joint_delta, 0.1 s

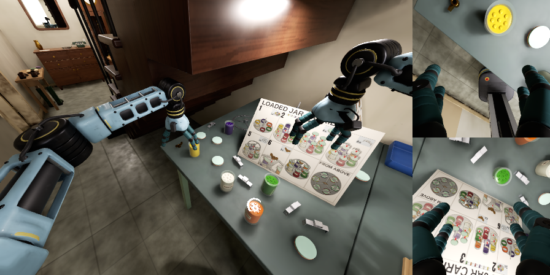R joints 126 46 -112 86 -68 94 128, 520 -260 266, 6 0 -100, 4 100 0, 90, tips 19 -53 131, 19 54 132, -19 54 132, -19 -54 132. L joints 92 35 -84 77 -90 98 -48, 556 190 156, 0 0 -100, 0 -100 0, 112, tips 19 66 131, 19 -66 131, -19 -66 131, -19 66 131. Torso joints 618. Base. Head 9 40. Camera 139 14 549, 76 12 -64, 16 -99 0

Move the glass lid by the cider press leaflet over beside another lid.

R514602480577439469507482t500508500i500488501m500488501r500512501 L500500500499500500500500
